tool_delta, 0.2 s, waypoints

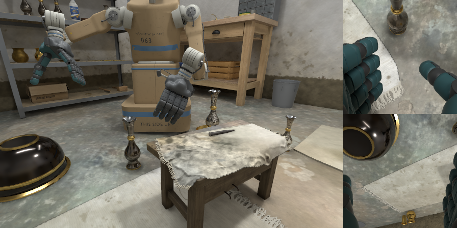R -510 95 793, 5 94 -34, 99 -1 13, 156, tips 0 -96 181, 43 93 184, 14 93 184, -14 93 184, -43 93 184. L -29 247 769, -46 89 -3, -7 -1 100, 64, tips 0 46 180, 43 -44 184, 14 -44 184, -14 -44 184, -43 -44 184. Camera 525, 0 32 95, 100 1 0

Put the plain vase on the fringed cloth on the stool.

R500501500500499501500t500500500i500500500m500500500r500500500l500500500 L521494518500498500500t500501500i500500500m500500500r500500500l500500500
